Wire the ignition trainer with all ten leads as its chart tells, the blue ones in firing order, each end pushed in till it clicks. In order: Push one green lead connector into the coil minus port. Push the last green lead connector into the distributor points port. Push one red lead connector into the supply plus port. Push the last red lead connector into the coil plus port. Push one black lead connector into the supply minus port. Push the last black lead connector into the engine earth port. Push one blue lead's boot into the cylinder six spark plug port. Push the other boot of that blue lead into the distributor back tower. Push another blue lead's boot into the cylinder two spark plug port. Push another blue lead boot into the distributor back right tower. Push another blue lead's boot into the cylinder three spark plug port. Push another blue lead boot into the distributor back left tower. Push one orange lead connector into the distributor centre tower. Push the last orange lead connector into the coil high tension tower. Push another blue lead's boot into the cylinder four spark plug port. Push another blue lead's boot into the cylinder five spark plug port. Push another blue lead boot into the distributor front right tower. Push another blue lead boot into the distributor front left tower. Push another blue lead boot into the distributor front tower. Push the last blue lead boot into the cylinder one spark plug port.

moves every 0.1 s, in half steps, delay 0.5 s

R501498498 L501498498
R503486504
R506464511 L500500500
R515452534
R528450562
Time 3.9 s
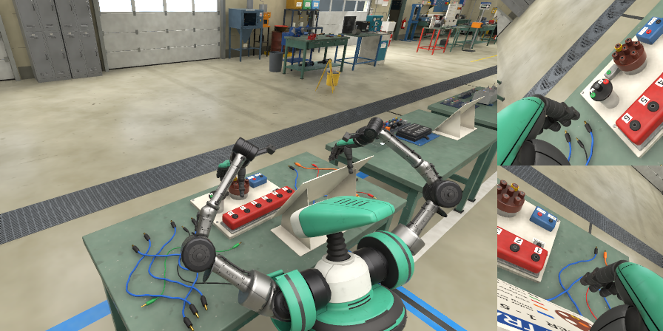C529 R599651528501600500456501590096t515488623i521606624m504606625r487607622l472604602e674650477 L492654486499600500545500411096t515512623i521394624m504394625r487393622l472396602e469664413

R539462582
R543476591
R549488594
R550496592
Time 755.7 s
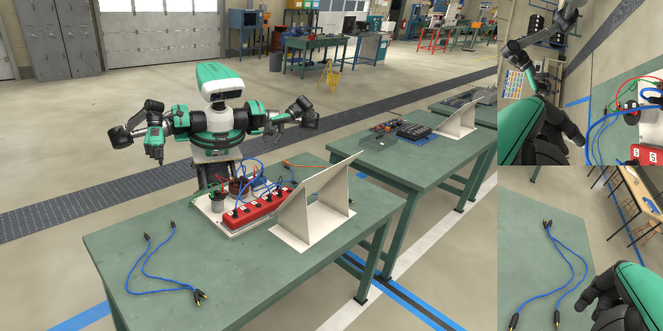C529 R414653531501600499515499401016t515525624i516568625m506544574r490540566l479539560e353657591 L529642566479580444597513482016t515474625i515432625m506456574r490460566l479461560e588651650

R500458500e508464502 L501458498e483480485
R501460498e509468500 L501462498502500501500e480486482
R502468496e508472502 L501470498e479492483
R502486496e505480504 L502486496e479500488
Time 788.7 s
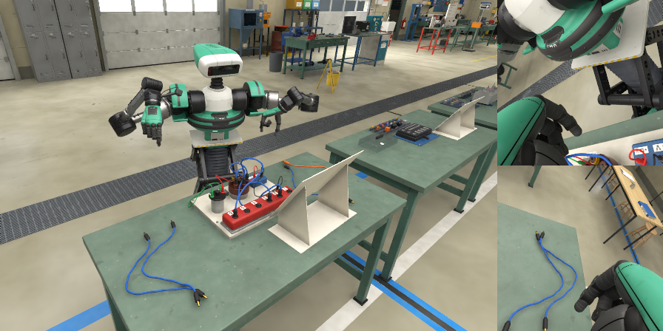C529 R414634531501600501515500401016t515525624i516568625m506544574r490540566l479539560e357641591 L531649601490599487592504461035t515487625i515420626m507456574r490460566l479461560e587631666

L526500488504448502500t500499500i500503500m499500500r499500500l500499500
L526500488504448502500t501489498i501509498m500500499r500500498l500500499
L527500489504448502500t500505502i499490502m500500501r500500501l500501501
L527500489504448502500t500504501
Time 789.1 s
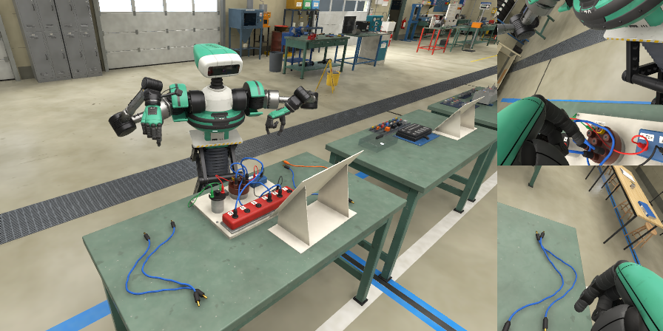C529 R414634531501600501515500401016t515525624i516568625m506544574r490540566l479539560e357641591 L537649598493599487600507499019t515477625i515430626m507456574r490460566l479461560e588630676

L526500488504448502500
L526500488504450502500
L527500489503450504500
L526500488503448504500
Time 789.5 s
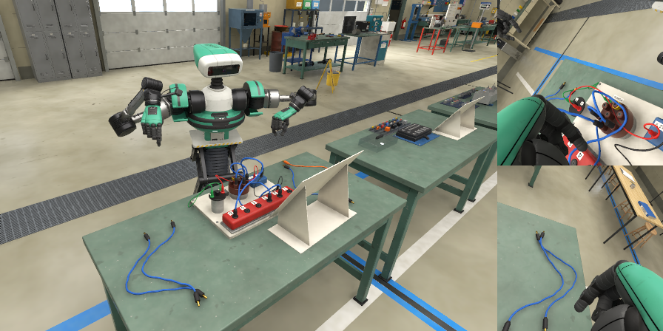C529 R414634531501600501515500401016t515525624i516568625m506544574r490540566l479539560e357641591 L543649596497599488592507537006t516469623i516441624m506456573r490460565l479461559e587629685

L528500487502448501500
L528500487504448502500
L528500487504448502500
L528500487504448502500
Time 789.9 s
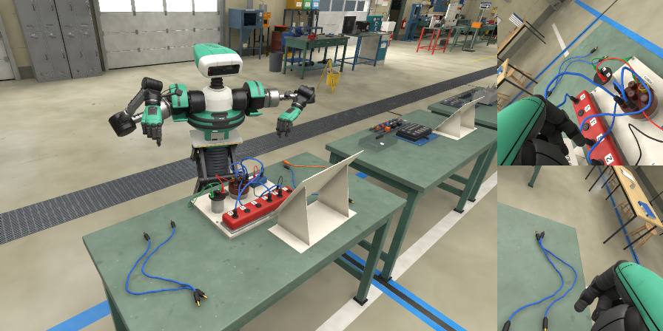C529 R414634531501600501515500401016t515525624i516568625m506544574r490540566l479539560e357641591 L549650593499600490572507569016t515474624i515432625m507456574r490460566l479461559e586628691

L528502487504448502500
L529500485504448502500
L531500486504448502500
L532500484504448502500
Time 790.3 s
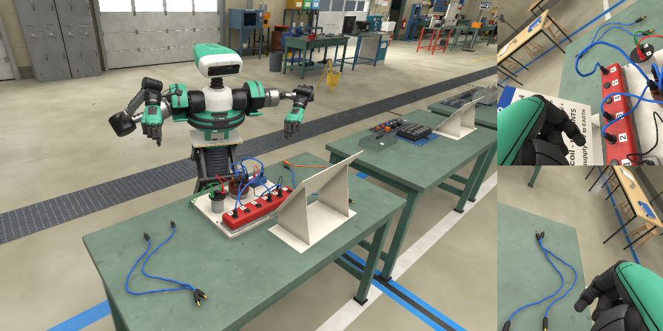C529 R414634531501600501515500401016t515525624i516568625m506544574r490540566l479539560e357641591 L555650591500600493540506592016t515475624i515432625m507456574r490460566l479461559e585627693

L531500486504448502500
L528500487504454502500
L523500489504462502500
L517500492502474501500
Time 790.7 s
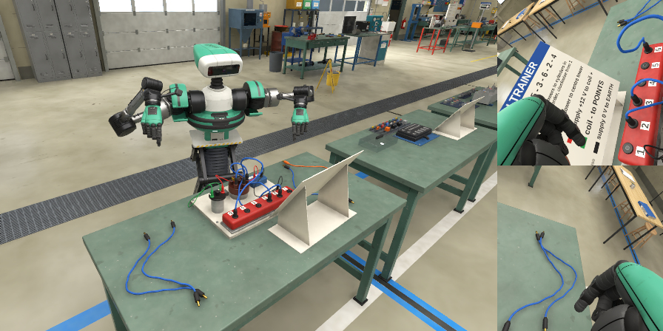C529 R414634531501600501515500401016t515525624i516568625m506544574r490540566l479539560e357641591 L560650588501600496507504600016t515475624i515432625m507456574r490460566l479461559e586627692

L514500493501484498500e501498487
Le501496494
L503500499500498500500
hold
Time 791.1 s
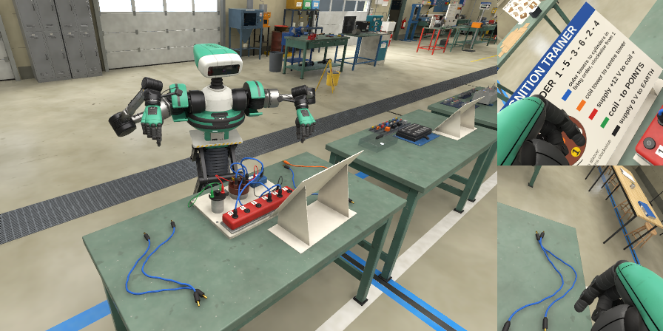C529 R414634531501600501515500401016t515525624i516568625m506544574r490540566l479539560e357641591 L568650585500600499467501594016t515475624i515432625m507456574r490460566l479461559e587629684

hold
hold
B499504505
B496512514
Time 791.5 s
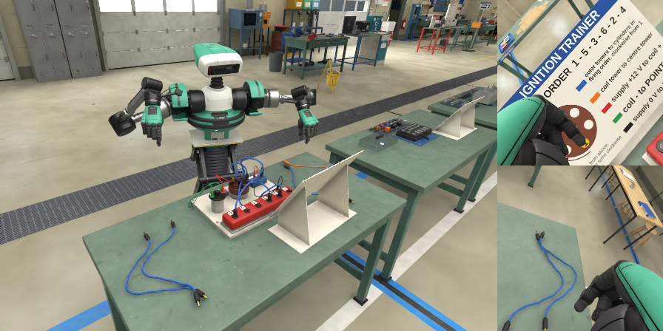C529 R414634531501600501515500401016t515525624i516568625m506544574r490540566l479539560e357641591 L570650584500600500457500590016t515475624i515432625m507456574r490460566l479461559e587628683

B493521523
B490529531
B487535539
B485540545
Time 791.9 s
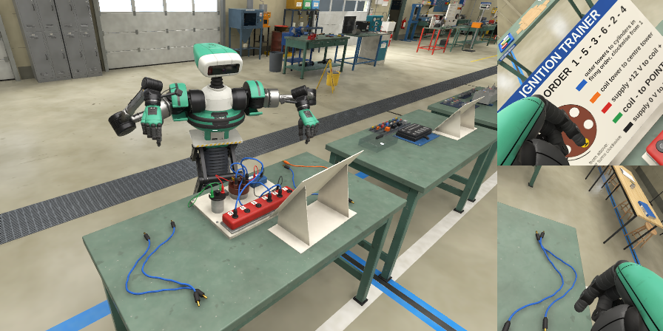C529 R415635531501600501515501401016t515525624i516568625m506544574r490540566l479539560e358641591 L571650585500600500457500590016t515475624i515432625m507456574r490460566l479461559e588628684

B484544549
B483546552
B483546553
B484545551
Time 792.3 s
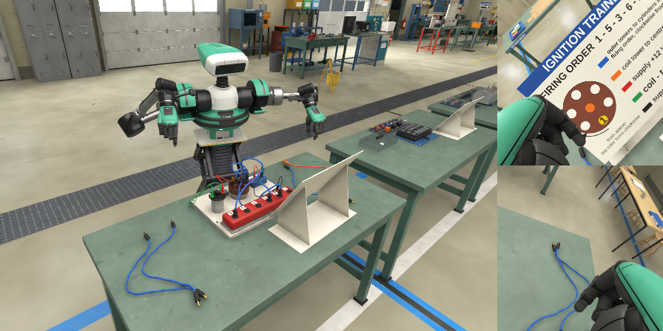C529 R437635535501600501524501403016t515525624i516568625m506544574r490540566l479539560e375641590 L588650602500600500449500586016t515475624i515432625m507456574r490460566l479461559e596628703

B485542547
B486537542
B489531535
B492524527
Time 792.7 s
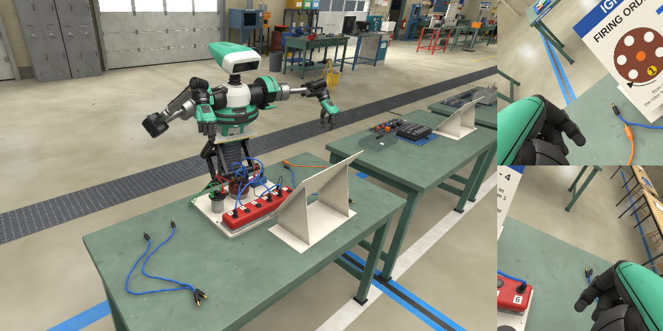C529 R474635546500600501538501408016t515525624i516568625m506544574r490540566l479539560e403641591 L612650636500600500437500577016t515475624i515432625m507456574r490460566l479461559e604628736

B495516518
B498507508
hold
hold
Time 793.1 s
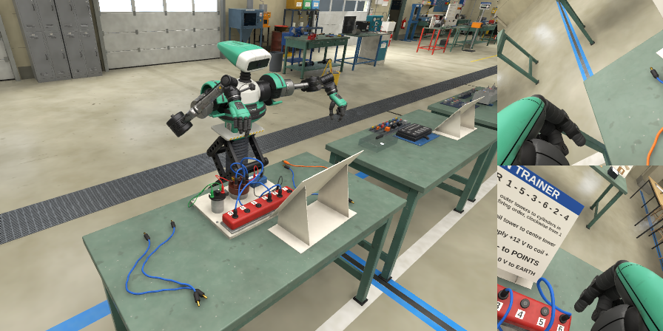C529 R503634560500600500550500413016t515525624i516568625m506544574r490540566l479539560e427641595 L629650666500600499427500569016t515475624i515432625m507456574r490460566l479461559e608628764

hold
hold
hold
hold
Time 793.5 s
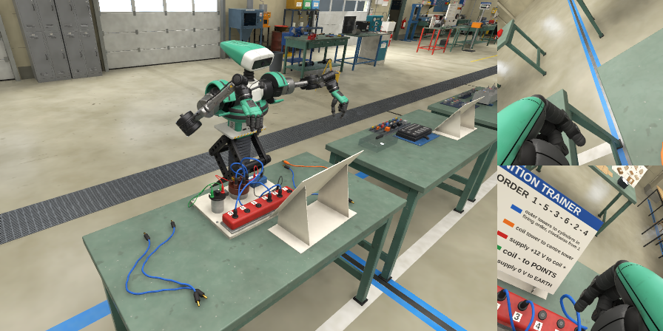C529 R510634564500600500552500415016t515525624i516568625m506544574r490540566l479539560e433641596 L632650674500600499425500566016t515475624i515432625m507456574r490460566l479461559e608628771

hold
hold
R505506509502490501500
R513512519504478500500
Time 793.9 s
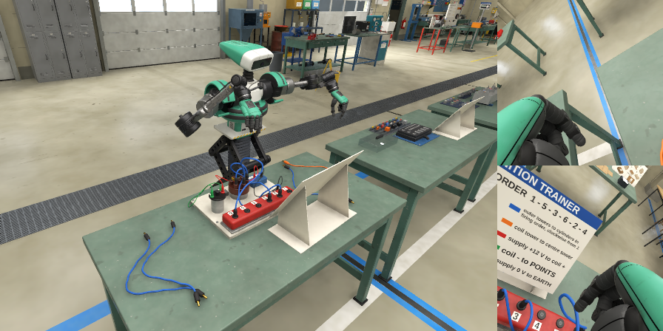C529 R509634564500600501552500415016t515525624i516568625m506544574r490540566l479539560e433641596 L632650674500600500425500566016t515475624i515432625m507456574r490460566l479461559e608628771

R526526539504466500500
R538538555505462498500
R544546565507460499500
R545548568507462499500
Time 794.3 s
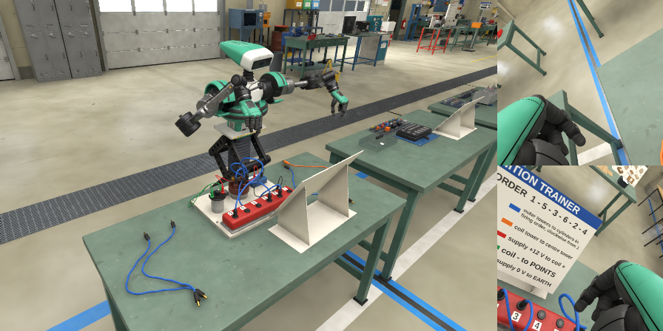C529 R509635564500600501555501416016t515525624i516568625m506544574r490540566l479539560e433641596 L632650673500600500425500566016t515475624i515432625m507456574r490460566l479461559e608628771

R547550569507464499500
R547550569507464499500
R546548570507464499500
R545548570507464499500
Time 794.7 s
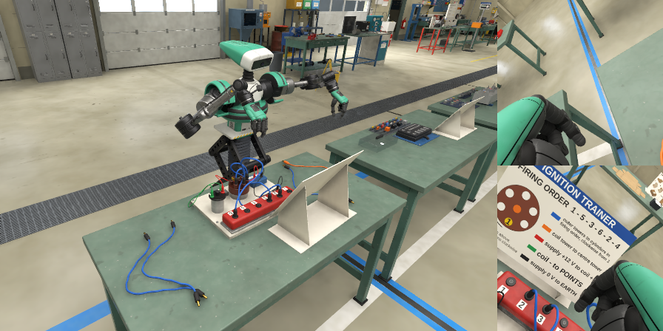C529 R517642575500600505575504434016t515525624i516568625m506544574r490540566l479539560e433645597 L632650674500600500425500566016t515475624i515432625m507456574r490460566l479461559e608628771

R545548568505464498500
R547548569505464498500
R547548569507464499500
R547548569506464501500
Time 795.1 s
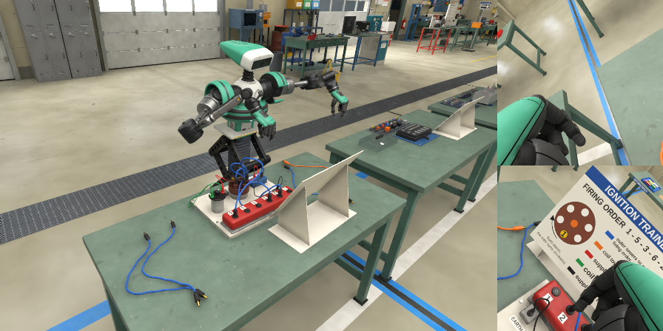C529 R527653589498600510590506456016t515525624i516568625m506544574r490540566l479539560e437652598 L632650673500600500425500566016t515475624i515432625m507456574r490460566l479461559e608628771

R548548567505464498500
R548548567505464498500
R545548568507464499500
R547548569507464499500
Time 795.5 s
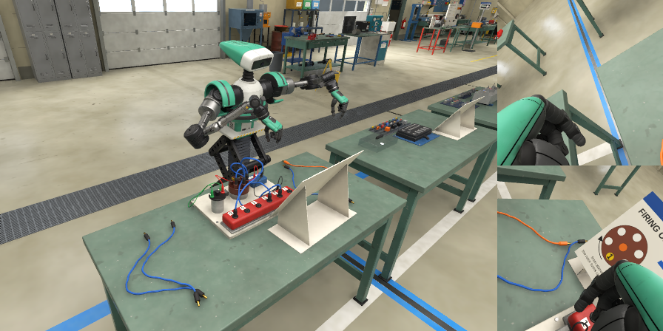C529 R537664604495599513598507483016t515525624i516568625m506544574r490540566l479539560e444659598 L632650673500600500425500566016t515475624i515432625m507456574r490460566l479461559e608628771

R547548569505464498500
R547548569505466498500
R547548569505466498500
R549548570505466498500
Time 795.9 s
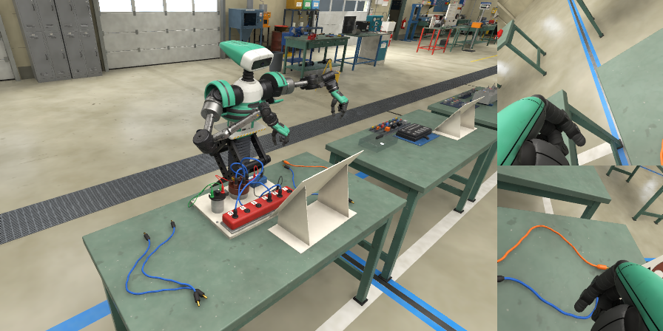C529 R546673617492598516600507507016t515525624i516568625m506544574r490540566l479539560e452664599 L632650673500600500425500566016t515475624i515432625m507456574r490460566l479461559e608628771

R549550570505468498500
R549550570505468498500
R549552570505468498500
R547554569505470498500
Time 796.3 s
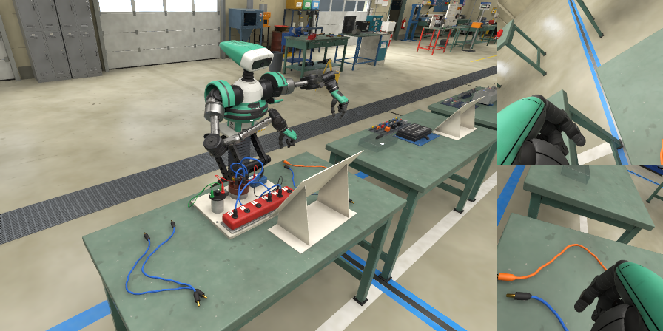C529 R558685634487598518593505536016t515525624i516568625m506544574r490540566l479539560e467672604 L632650673500600500425500566016t515475624i515432625m507456574r490460566l479461559e608628771

R546560566505470498500
R544562563504472497500
R535562552503480499500
R527558537501488498500
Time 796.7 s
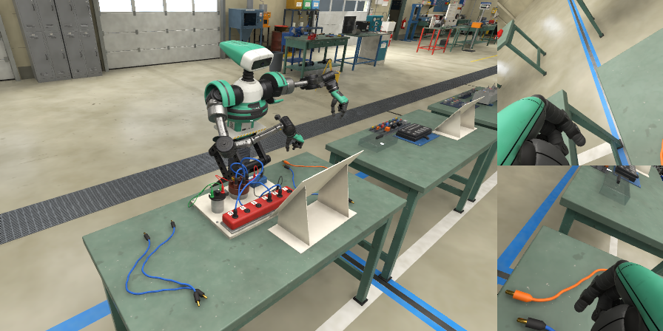C529 R568696649483597518581503558016t515525624i516568625m506544574r490540566l479539560e481676610 L632650673500600500425500566016t515475624i515432625m507456574r490460566l479461559e608628771

R515548520
R506534507
R502518501
hold
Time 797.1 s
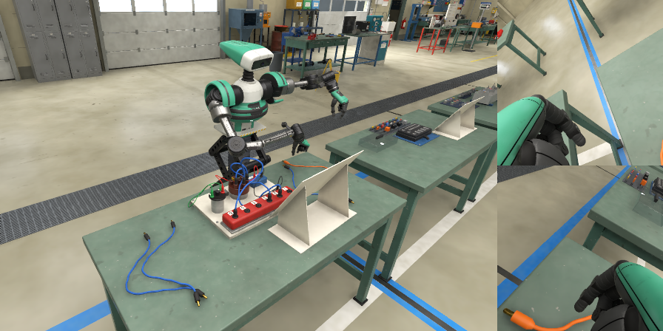C529 R577710663480596518568501574016t515525624i516568625m506544574r490540566l479539560e492678619 L632650674500600500425500566016t515475624i515432625m507456574r490460566l479461559e608628771

hold
hold
R491504500509504509500
R482508500518506517500
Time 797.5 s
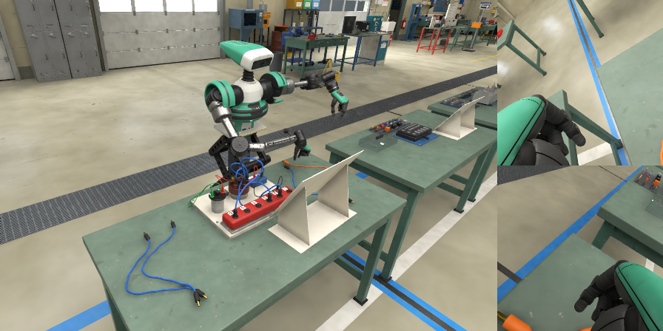C529 R579718666480596517566500575016t515525624i516568625m506544574r490540566l479539560e494680622 L632650673500600500425500566016t515475624i515432625m507456574r490460566l479461559e608628771

R478510499521506521500
R480508500519506520500
R480510500518506522500
R480510500520508523500
R479510501521508521500
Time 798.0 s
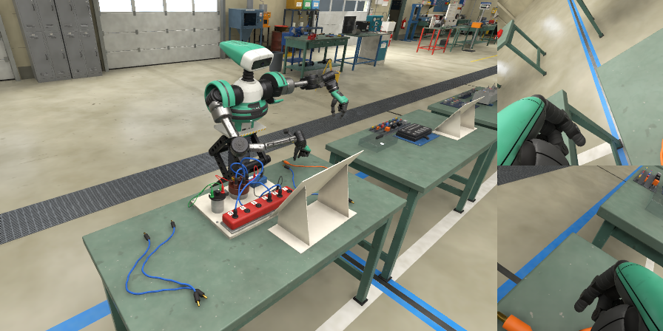C529 R578718666477595522568500574016t515525624i516568625m506544574r490540566l479539560e493681623 L632650674500600500425500566016t515475624i515432625m507456574r490460566l479461559e608628771

R479510501518506517500
R487506500512504512500
hold
hold
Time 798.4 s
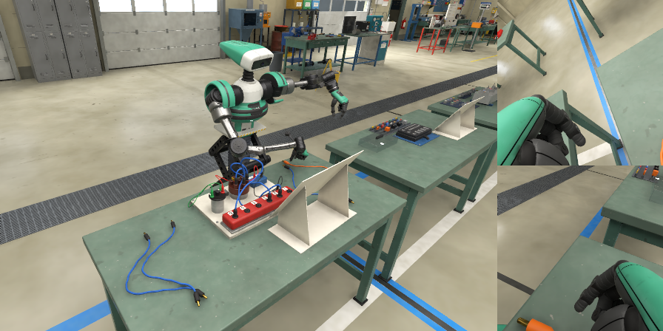C529 R573720667464586537571500570016t515525624i516568625m506544574r490540566l479539560e492683624 L632650674500600500425500566016t515475624i515432625m507456574r490460566l479461559e608628771

hold
hold
R500500500
R502502501
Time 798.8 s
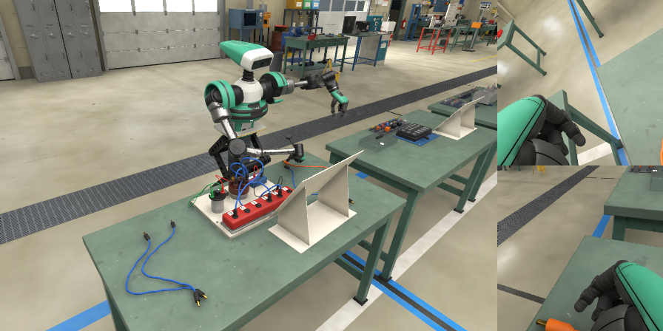C529 R569721667457576548574500567016t515525624i516568625m506544574r490540566l479539560e491684625 L632650673500600500425500566016t515475624i515432625m507456574r490460566l479461559e608628771

hold
hold
hold
R497500501
R496502505
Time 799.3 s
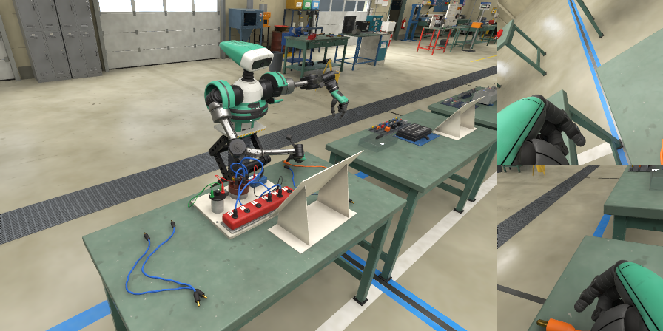C529 R569722667457576548574500567016t515525624i516568625m506544574r490540566l479539560e491684625 L632650673500600500425500566016t515475624i515432625m507456574r490460566l479461559e608628771

R493504506
R493506506
R492506507
R492506507
R493506506
R493506506500498500500
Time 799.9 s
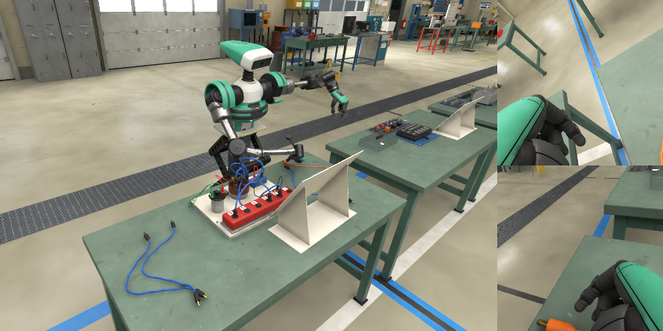C529 R569722668457576548574500567016t515525624i516568625m506544574r490540566l479539560e490685625 L632650673500600500425500566016t515475624i515432625m507456574r490460566l479461559e608628771

R495508506
R495508506
R496508505
R497510501
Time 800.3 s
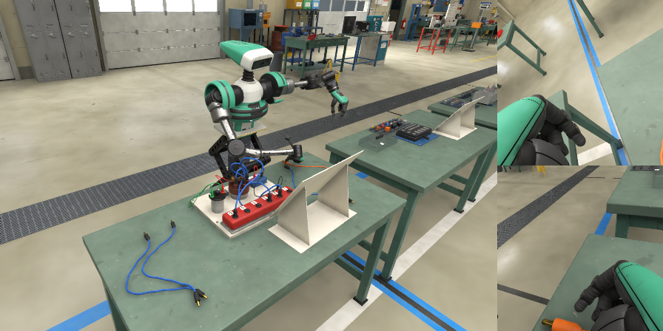C529 R567724669457576548574500567016t515525624i516568625m506544574r490540566l479539560e489686626 L632650674500600500425500566016t515475624i515432625m507456574r490460566l479461559e608628771

R500512500
R500512500
R500510500
R500510500
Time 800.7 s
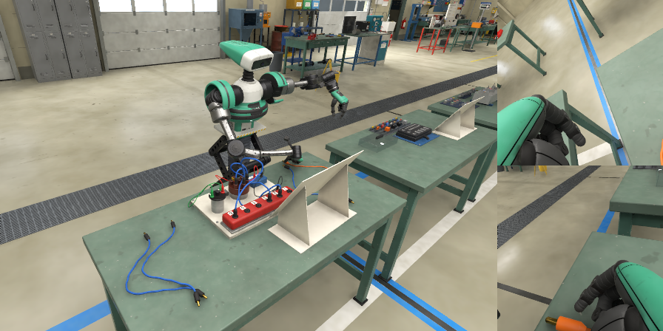C529 R566725671456576547573500568016t515525624i516568625m506544574r490540566l479539560e488686626 L632650674500600500425500566016t515475624i515432625m507456574r490460566l479461559e608628771

R500508500
hold
hold
hold
